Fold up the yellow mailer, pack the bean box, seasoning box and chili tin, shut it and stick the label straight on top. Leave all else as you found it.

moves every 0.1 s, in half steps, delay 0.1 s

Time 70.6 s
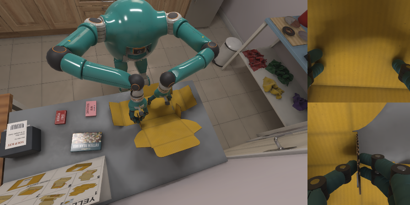C564 R507683312515588454405500469000t500492645i512507646m488507646e425622347 L537696343500600499405500470101t500559646i512440646m488440645e595634389

R490520539477500492500e476494508
R491524535479500495500
R491528531483500495500
R494528525486500496500
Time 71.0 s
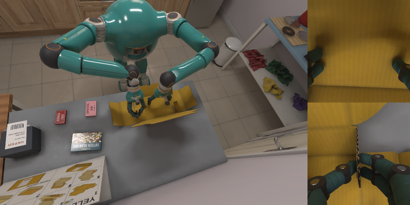C564 R505687319519578441405500469000t500492645i512507646m488507646e421622348 L537696343500600499405500470101t500559646i512440646m488440645e595634389

R495526517490500496500
R496522510494500499500
R497520506
R500518502
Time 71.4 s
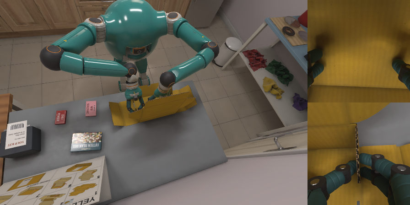C564 R504689320521574437405500469000t500492645i512507646m488507646e421624347 L537696343500600499405500470101t500559646i512440646m488440645e595634389

hold
hold
L504520501
L506504501t500501500i500501501m500501501
L508472501500502502500t500503500i500498501m500498501
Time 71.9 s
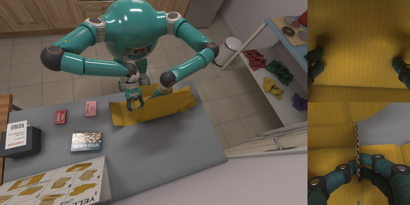C564 R504689320521575437405500469000t500492645i512507646m488507646e421624347 L537696343501600500405501470101t500559646i512441646m488441646e595634389

L512438502493508505500t500505500i500496501m500496501
L521418505483520507500i500496500
L535418507474532510500
L549430510468542513500
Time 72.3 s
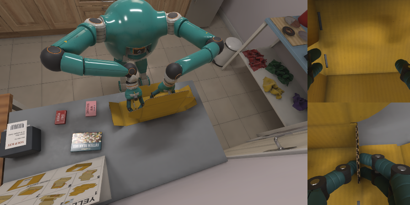C564 R504689320521575437405500469000t500492645i512507646m488507646e421624347 L542681344495599488401493485110t500564646i512437647m488437647e603628397

L559448513463548517500
L565470514461550516500
L569486515461552516500e582522610
L570496517461552516500
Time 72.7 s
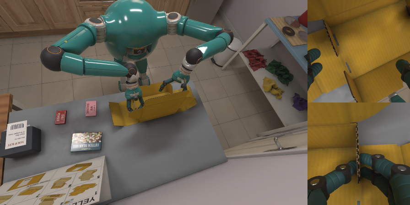C564 R504689320521575437405500469000t500492645i512507646m488507646e421624347 L555673347474590466405483526110t500564646i512437647m488437647e622631418

L570500517461552516500
L563508514463552517500
L553516510461552516500
L538526506461550516500
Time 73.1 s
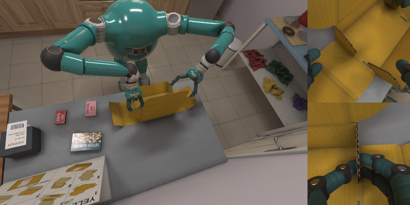C564 R504689320521575437405500469000t500492645i512507646m488507646e421624347 L569674350445571456429487569110t500564646i512437647m488437647e632637441

L522534501461548516500
L512542498461548514500
L507546497464546513500
L493550493472538512500
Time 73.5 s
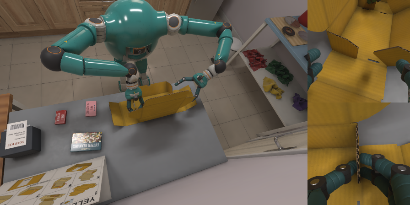C564 R504689320521575437405500469000t500492645i512507646m488507646e421624347 L570683350424553462458503591110t500564646i512437647m488437647e633646445

L481552491480526509500
L479542493489514504500
L483528495
L490514496
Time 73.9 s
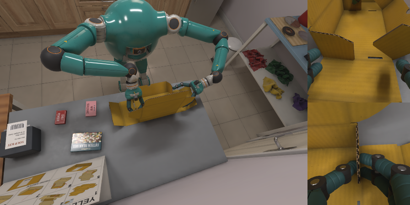C564 R504689320521575437405500469000t500492645i512507646m488507646e421624347 L566690349419548466466509594110t500564646i512437647m488437647e633655440

hold
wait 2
Lt500505499i500495499m500494499
Lt500518494i500482495m500482495
Lt500530486i500469488m500469487
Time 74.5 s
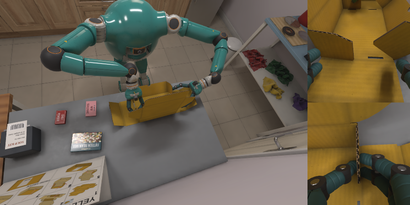C564 R504689320520575437405500469000t500492645i512507646m488507646e421624347 L566690349419548466466509594116t500567645i512434646m488434647e633655440

Lt500530482i500469484m500468483
Li500477486m500477486
Lt500511491
hold
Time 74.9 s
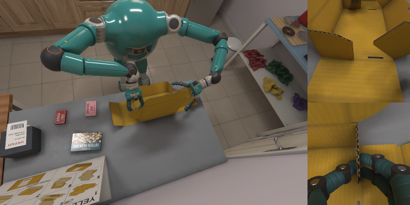C564 R504689320520575437405500469000t500492645i512507646m488507646e421624347 L566690349419548466466509594126t500600627i512399630m488399630e633655440

hold
L490508496
L481516493
L467524489500502500500
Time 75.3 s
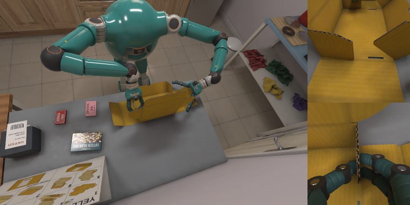C564 R504689320520575437405500469000t500492645i512507646m488507646e421624347 L565692348419548466466509594126t500602626i512398629m488398629e633657439

L460528486
L460524486
L465516489
L475510492
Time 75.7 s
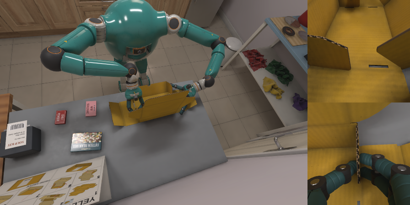C564 R504689320520575437405500469000t500492645i512507646m488507646e421624347 L557697346419548467467509594126t500602626i512398629m488398629e631661433

L484504496
L492502497
hold
hold
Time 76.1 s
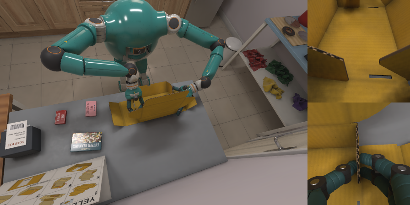C564 R504689320520575437405500469000t500492645i512507646m488507646e421624347 L553698345419548467467509594126t500602626i512398629m488398629e630661432

hold
Rt500509496i500495499 L500498498t500492508i500510506m500509506
L501494496500502500500t500488510i500513508m500513508
L501492494502502500500t500488510i500513508m500513508
L501492496502502500500t500500499i500497499m500511507
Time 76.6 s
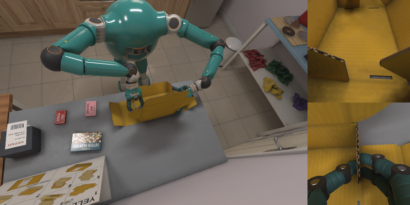C564 R504689320520575437405500469000t500492645i512508646m488508646e421624347 L554697344419548468468509594126t500596632i512405633m488407635e630661431

L501492496504502501500m500511508
L501492496t500494504i500504502m500503501
Ri500493497m500492497 L503492496504500501500t500482511i500514507m500509503
L505492497506500503500t500471515i500520510m500515506
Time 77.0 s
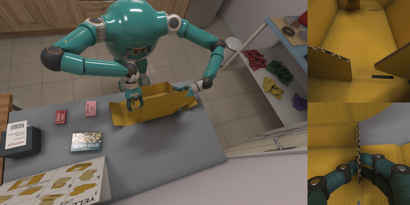C564 R504689320520575437405500469000t500493645i512508647m488508646e421624347 L554695344418548469468506595126t500595632i512406634m488412638e630661430

L505496495506500503500t500472513i500517508m500518507
L505498495504500501500t500476510i500515507m500519508
L505500495502500500500t500481508i500514506m500520508
L505500495t500481507i500514506m500520508
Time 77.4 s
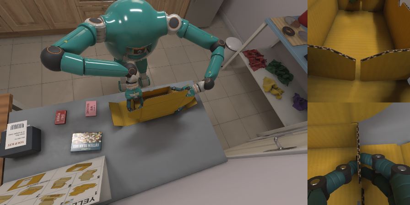C564 R504689320520575437405500469000t500493645i512508646m488508646e421624347 L555694343417548472469502595126t500582640i512417640m488418641e629661429

L505504497t500480508m500520508
L504508499t500478508i500513505m500520507
L502506498500498498500
hold
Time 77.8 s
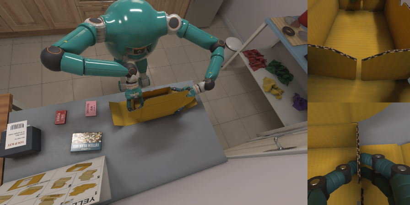C564 R504689320521575437405500469000t500493645i512508646m488508646e421624347 L556695343417548472469502595126t500582640i512418640m488419642e629661429

hold
hold
hold
R500500500500500500500
hold
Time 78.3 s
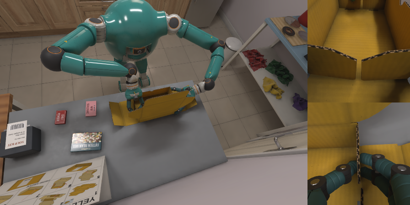C564 R504689321521575437405500469000t500492645i512508646m488508646e421624347 L556695343417549472469502595126t500582640i512418640m488419642e629661429

R500502498 Lt500479507m500521507
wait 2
Rt500506497i500495498m500494498
Rt500502499i500499499m500498499
Rt500499500i500501500m500501500
Rt500498500i500502500m500503500
R500502500t500497500i500504500m500504500
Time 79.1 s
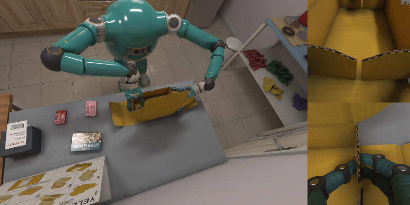C564 R504689320521575437405500469002t500490645i512510646m488510647e421624347 L556695343417549472469503595126t500582640i512418640m488419642e629661429

Rt500496500i500505500m500505500
Rt500489500i500511500m500511500 Lt500480507i500513505m500522507
hold
Rt500492500
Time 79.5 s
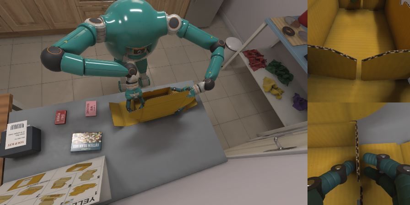C564 R504690320521575437405500469019t500481645i512518646m488518647e421624347 L556695343418549471468503595126t500583640i512418640m488419642e629661429

hold
hold
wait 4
R500500502502500500500
hold
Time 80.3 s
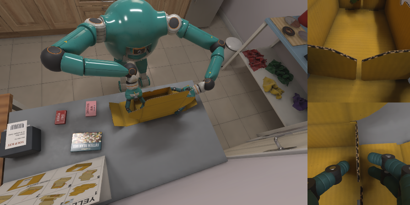C564 R504690320520575437405500469026t500478645i512521646m488521647e421624347 L556695343418549471468503595126t500583640i512418640m488420642e629661429

hold
R500498502t500499500i500501500m500501500
R497494504t500490500i500510500m500510500
R493484505t500488500i500512500m500512500
